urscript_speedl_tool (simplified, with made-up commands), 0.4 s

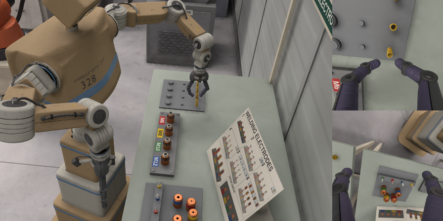R -167 970 725, 0 100 0, -12 0 99, 126, tips 0 -74 146, 0 74 147. L 199 1155 1442, -1 100 0, 100 1 5, 26, tips 0 22 146, 0 -21 147. Base. Camera 1245, 2 66 75, 100 -4 0

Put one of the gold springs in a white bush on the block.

right: speedl(in_tool([0.000, 0.000, 0.000, 0.00, 0.00, 0.00]), a=5)
right: rq_move(0)
right: set_thumb([0.000, 0.000, 0.000])
right: set_index([0.000, 0.000, 0.000])
left: speedl(in_tool([0.007, 0.008, 0.010, 0.00, 0.00, 0.00]), a=5)
left: rq_move(203)
left: set_thumb([0.000, 0.000, 0.000])
left: set_index([0.000, 0.000, 0.000])
set_base([0.000, 0.000, 0.000])
